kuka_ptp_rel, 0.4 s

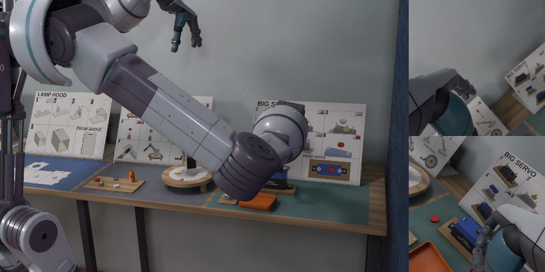R joints 19 54 -13 97 64 -56 -16, 623 -445 105, -1 1 -100, 89 45 -1, 3, tips 25 41 133, 27 73 135, 9 56 79. L joints 85 15 -58 110 43 -113 69, 637 -94 513, 0 0 -100, -100 0 0, 119, tips 21 14 152, 30 -130 154, 6 -130 154. Torso joints 553. Base. Camera -727 -1016 704, 80 51 -31, 52 -85 -5

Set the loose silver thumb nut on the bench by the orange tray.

R: PTP_REL {A1 -9.13, A2 0.50, A3 5.58, A4 -0.72, A5 -5.40, A6 5.31, A7 8.06}
R: GRIP(0.0)
L: PTP_REL {A1 -0.21, A2 0.08, A3 -0.08, A4 -0.32, A5 -0.03, A6 0.34, A7 -0.19}
